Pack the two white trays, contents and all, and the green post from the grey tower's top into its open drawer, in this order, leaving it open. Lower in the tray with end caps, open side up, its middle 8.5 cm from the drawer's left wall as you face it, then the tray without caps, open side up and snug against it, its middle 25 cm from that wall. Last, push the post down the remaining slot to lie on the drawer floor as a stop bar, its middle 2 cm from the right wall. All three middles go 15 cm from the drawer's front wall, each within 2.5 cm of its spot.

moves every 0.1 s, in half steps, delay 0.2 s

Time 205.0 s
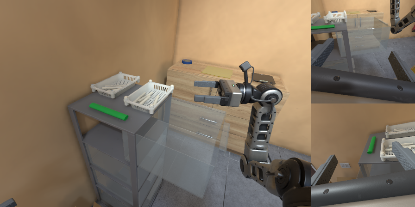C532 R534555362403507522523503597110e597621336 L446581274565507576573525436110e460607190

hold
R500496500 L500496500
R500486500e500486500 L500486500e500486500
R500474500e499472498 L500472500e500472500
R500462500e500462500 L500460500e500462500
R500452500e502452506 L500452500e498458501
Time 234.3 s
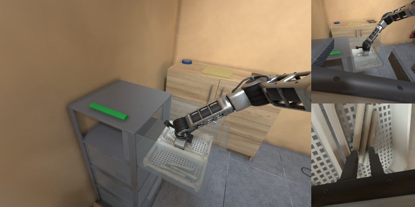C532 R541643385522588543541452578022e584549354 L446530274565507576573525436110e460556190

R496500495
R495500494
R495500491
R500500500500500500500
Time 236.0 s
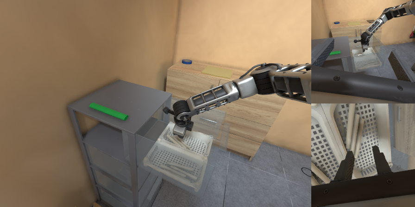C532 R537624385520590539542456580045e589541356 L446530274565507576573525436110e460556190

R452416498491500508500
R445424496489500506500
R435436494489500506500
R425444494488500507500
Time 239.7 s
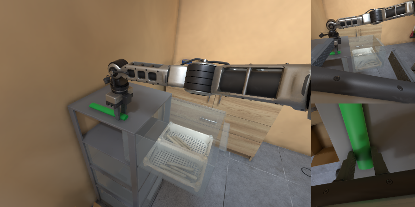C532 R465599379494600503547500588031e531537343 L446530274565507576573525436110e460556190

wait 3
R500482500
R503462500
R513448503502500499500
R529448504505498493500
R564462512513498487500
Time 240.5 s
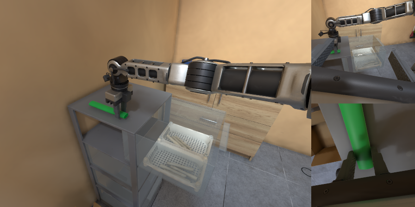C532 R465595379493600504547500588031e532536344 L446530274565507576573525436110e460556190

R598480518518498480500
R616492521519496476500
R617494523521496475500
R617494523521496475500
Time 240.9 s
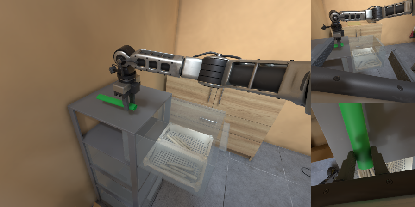C532 R478586382502599513546488588031e545535352 L446530274565507576573525436110e460556190

R617492523521498475500
R619492522521498475500
R617490523521496475500
R616490521521496475500
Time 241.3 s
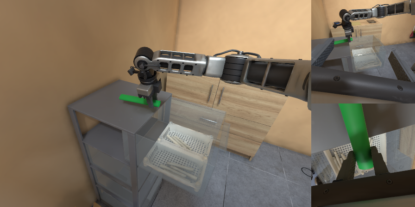C532 R503585387518594529539466586031e564534358 L446530274565507576573525436110e460556190

R616490521521498475500
R616490521521498475500
R616490521519496476500
R616488521519496476500
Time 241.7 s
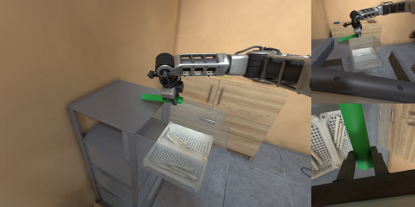C532 R528582392533583544529446579031e581530360 L446530274565507576573525436110e460556190

R613488521521498475500
R607494521522498477500
R597504521521496478500
R569534518511498485500
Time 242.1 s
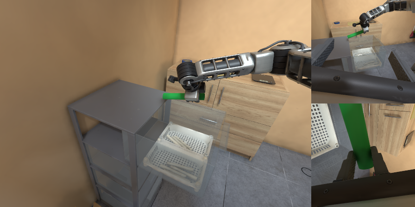C532 R553580396546568557516430570031e598525358 L446530274565507576573525436110e460556190

R538566518505500493500
R518588519
R508598516
R505600516
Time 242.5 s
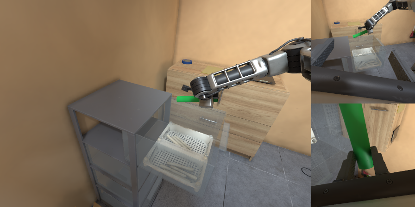C532 R569587401552556564507422563031e604523356 L446530274565507576573525436110e460556190

R504598517
R504584515
R503568510
R502558509
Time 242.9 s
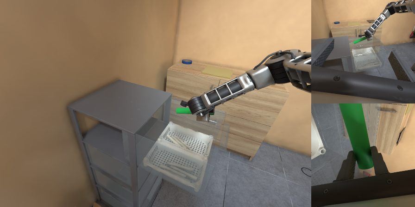C532 R571608405552556564506422563031e597532357 L446530274565507576573525436110e460556190

R502554509e473528499
R502548506e473522499
R501538504e482520497
R500532503
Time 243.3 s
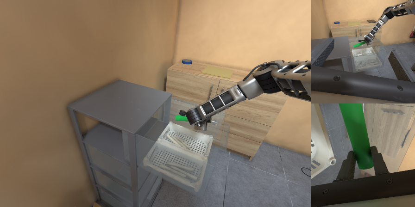C532 R572622407552556564506422563031e591540356 L446530274565507576573525436110e460556190

R498530501
R500528500
R500528500
R500524500
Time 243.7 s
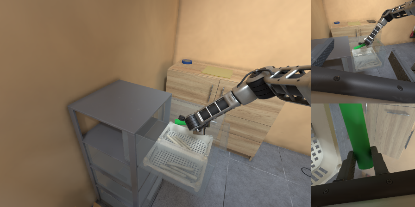C532 R572630408552556564507422563031e587544356 L446530274565507576573525436110e460556190

R500518500
R500510500
hold
hold
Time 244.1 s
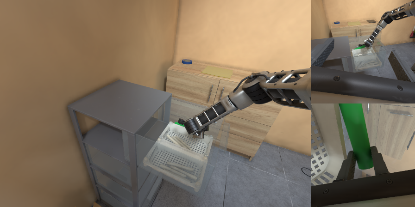C532 R572635408552556564507422563031e584548354 L446530274565507576573525436110e460556190

R499496498500500500510
R496494495500500500511
R495492494
R494494492
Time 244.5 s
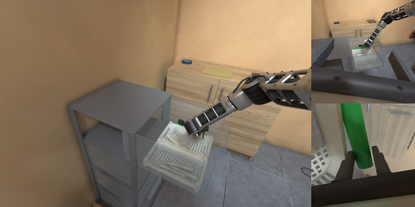C532 R572636407552557564506423563041e584548354 L446530274565507576573525436110e460556190

R492490491
R488486489498500504506
R481492490490502519500
R474500490479506535507
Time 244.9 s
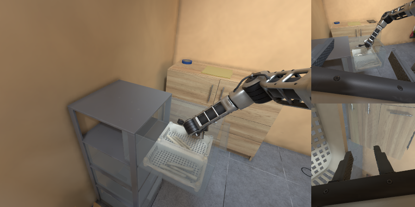C532 R570634406552556564506422563042e585547355 L446530274565507576573525436110e460556190

R470504491476506543500
R467504491474506544508
R467504491473504546500
R468504493471504544519
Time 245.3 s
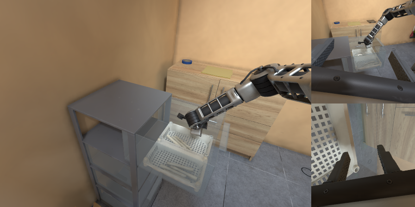C532 R565633404539574555524434571055e591541356 L446530274565507576573525436110e460556190

R468506493469502541500
R467506494468498539518
R467504494466496538500
R468506493466496538510
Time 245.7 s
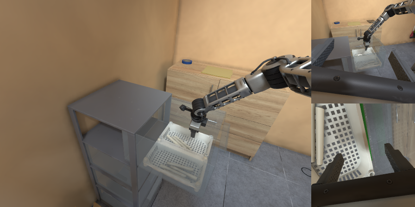C532 R558634402513592536544462582082e597534356 L446530274565507576573525436110e460556190

R472512497471496531500
R479522499478496523500
R486534499487498516500
R497544500494500508500
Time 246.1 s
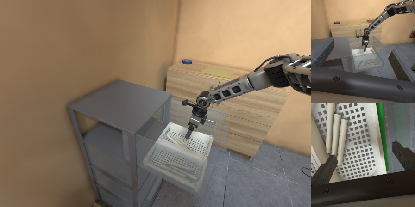C532 R551636401487598513547494588110e598534356 L446530274565507576573525436110e460556190

R500540500495500504500
R500530500
R503518500
R500506500
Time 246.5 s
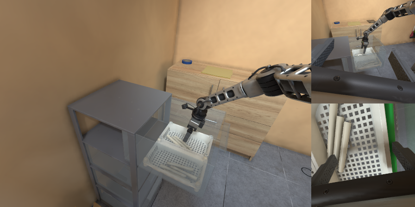C532 R549644401479598506547505588110e594542355 L446530274565507576573525436110e460556190

hold
hold
hold
R500506500
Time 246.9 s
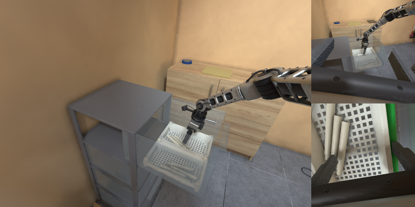C532 R549646401479598506547505588110e592544355 L446530274565507576573525436110e460556190

R500512500
R500514500
R500514500
R500516497
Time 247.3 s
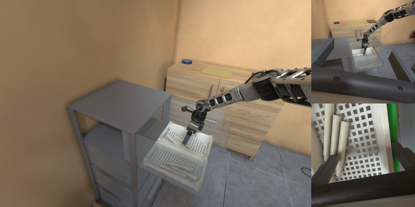C532 R549648401479598506547505588110e592545354 L446530274565507576573525436110e460556190

R499516496
hold
R498516494
hold
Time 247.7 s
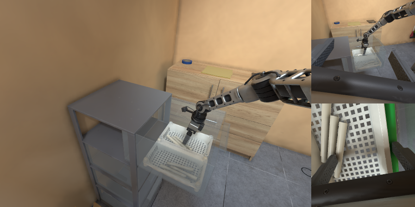C532 R550648402479598507547504588110e591546354 L446530274565507576573525436110e460556190

hold
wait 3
R499492498
R500476497
R501448502
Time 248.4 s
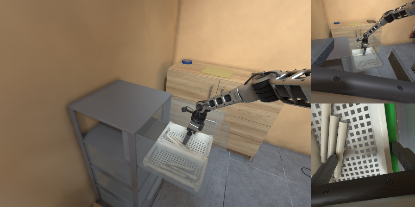C532 R550648402479598507547504588110e591546354 L446530274565507576573525436110e460556190

R500428500
R497412497
R493406488
R489398480
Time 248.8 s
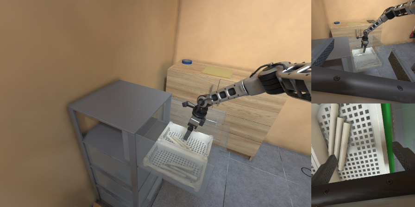C532 R550638402479598506547505588110e596538356 L446530274565507576573525436110e460556190

R485394476
R484392474
R487398475
R488414479
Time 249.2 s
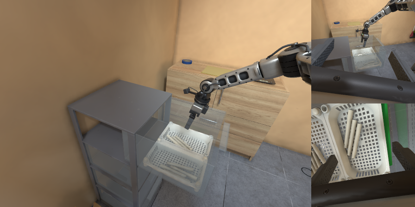C532 R548616398479598506547504588110e605523355 L446530274565507576573525436110e460556190

R490436485497500500500
R495466491
hold
hold
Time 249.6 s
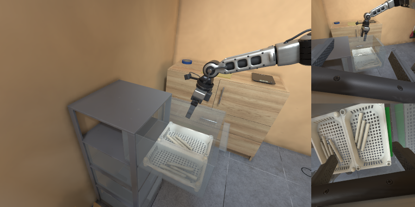C532 R545597393479598506547505588110e611515353 L446530274565507576573525436110e460556190

hold
hold
hold
hold
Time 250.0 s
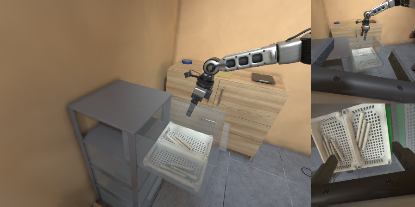C532 R545596393479598505547505588110e611515352 L446530274565507576573525436110e460556190

hold
hold
hold
hold
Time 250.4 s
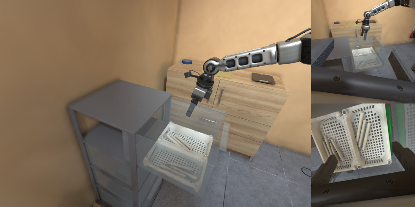C532 R545596393479598505547505588110e611515352 L446530274565507576573525436110e460556190

done
